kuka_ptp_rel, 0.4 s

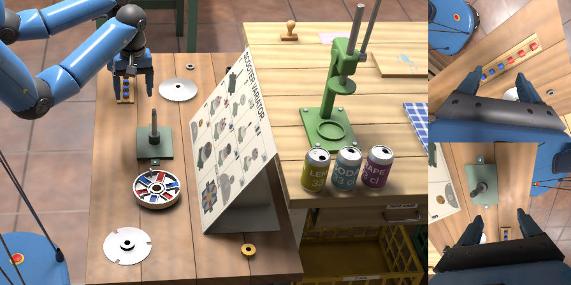R joints -32 21 88 1 -109 -55, 485 40 152, 0 2 -100, -100 5 0, 74. L joints 8 10 93 1 -103 -63, 496 271 94, 1 -1 -100, 83 56 0, 74. Torso joints 806. Base. Camera 232 -1284 1169, 26 70 -66, 95 -30 6

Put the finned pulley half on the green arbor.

R: PTP_REL {A1 -0.09, A2 0.16, A3 -0.34, A4 -0.02, A5 0.27, A6 0.04}
L: PTP_REL {A1 0.18, A2 0.20, A3 -0.44, A4 0.07, A5 0.16, A6 -0.16}
SET_base({forward 32.3, left 33.7, turn_left -2.70})
